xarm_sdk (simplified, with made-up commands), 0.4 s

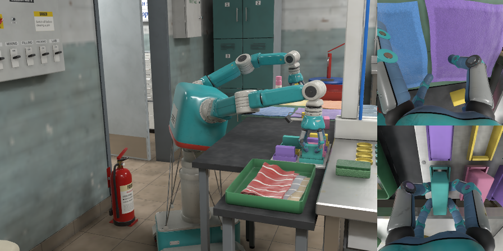R 319 -790 61, 0 0 -100, 97 23 0, 33, tips 0 -23 121, 23 0 122, 0 23 122, -24 0 122. L 612 42 110, 20 4 -98, 96 20 21, 43, tips 0 28 123, 97 0 108, 0 -29 123, -96 0 108. Base. Camera -312 -2133 509, 13 96 -24, 99 -14 -3
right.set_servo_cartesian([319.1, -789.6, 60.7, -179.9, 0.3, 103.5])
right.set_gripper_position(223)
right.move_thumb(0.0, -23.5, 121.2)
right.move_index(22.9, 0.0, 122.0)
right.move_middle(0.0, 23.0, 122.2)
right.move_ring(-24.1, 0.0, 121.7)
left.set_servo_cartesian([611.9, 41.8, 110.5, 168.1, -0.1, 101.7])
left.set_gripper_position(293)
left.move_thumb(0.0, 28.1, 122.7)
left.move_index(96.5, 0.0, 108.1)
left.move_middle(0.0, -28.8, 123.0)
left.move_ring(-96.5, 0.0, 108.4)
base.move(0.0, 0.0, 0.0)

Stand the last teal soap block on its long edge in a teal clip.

right.set_servo_cartesian([318.9, -789.3, 49.8, -179.9, 0.3, 103.5])
right.set_gripper_position(122)
right.move_thumb(0.0, 3.6, 104.3)
right.move_index(-18.1, 2.0, 89.0)
right.move_middle(1.0, -18.0, 89.2)
right.move_ring(15.9, 2.0, 92.7)
left.set_servo_cartesian([611.7, 41.9, 110.6, 168.1, -0.1, 101.7])
left.set_gripper_position(294)
left.move_thumb(0.0, 28.2, 122.7)
left.move_index(96.7, 0.0, 108.0)
left.move_middle(0.0, -28.3, 122.9)
left.move_ring(-96.2, 0.0, 108.6)
